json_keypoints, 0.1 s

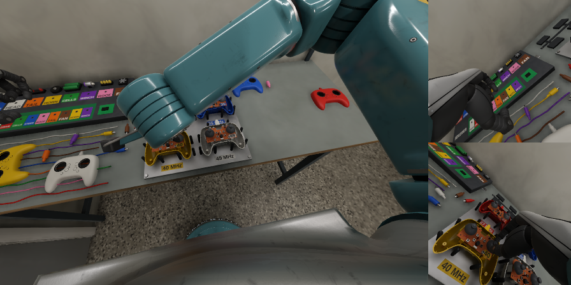R 434 47 73, 0 1 -100, 100 0 0, 2, tips 15 34 125, 16 59 126, 7 44 67. L 528 390 142, 0 0 -100, -100 0 0, 28, tips 16 -17 107, 16 -77 108, 6 -43 74. Base. Camera 199 -13 401, 50 -10 -86, -19 -98 0
{"right": {"points": [434.1, 46.0, 192.6, 422.9, 47.1, 72.7, 445.3, 47.0, 72.6], "thumb": [15.1, 33.7, 125.2], "index": [15.8, 58.6, 126.0], "middle": [6.8, 43.7, 66.7]}, "left": {"points": [528.1, 389.8, 261.7, 503.8, 390.1, 141.7, 552.3, 390.4, 141.7], "thumb": [16.2, -16.8, 106.6], "index": [15.9, -77.1, 108.0], "middle": [6.2, -43.4, 73.9]}, "base": [0.0, 0.0, 0.000]}

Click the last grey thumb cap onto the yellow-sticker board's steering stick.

{"right": {"points": [434.9, 44.8, 208.6, 421.8, 45.9, 88.6, 448.0, 45.9, 88.7], "thumb": [15.1, 30.7, 125.2], "index": [14.8, 61.6, 126.0], "middle": [6.7, 43.6, 66.5]}, "left": {"points": [527.8, 389.8, 261.7, 503.6, 390.1, 141.7, 551.9, 390.4, 141.7], "thumb": [15.8, -16.5, 106.3], "index": [15.6, -76.9, 107.9], "middle": [6.2, -43.4, 74.0]}}
